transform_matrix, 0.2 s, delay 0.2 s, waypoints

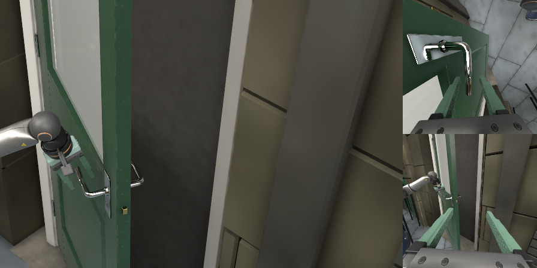R 368 -55 1024, 32 95 -7, 94 -32 -8, 80. L 294 508 903, 31 19 -93, -90 -27 -36, 46. Camera 277 -705 2061, 19 75 -64, 98 -19 7
right matrix: 0.101 0.943 0.316 0.368 0.040 -0.322 0.946 -0.055 0.994 -0.083 -0.070 1.024; gripper: 0.080
left matrix: 0.318 -0.896 0.311 0.294 -0.944 -0.268 0.193 0.508 -0.090 -0.355 -0.930 0.903; gripper: 0.046

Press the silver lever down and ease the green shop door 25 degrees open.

right matrix: 0.101 0.943 0.316 0.368 0.040 -0.322 0.946 -0.055 0.994 -0.083 -0.070 1.023
left matrix: 0.315 -0.897 0.310 0.282 -0.945 -0.265 0.193 0.500 -0.091 -0.354 -0.931 0.923
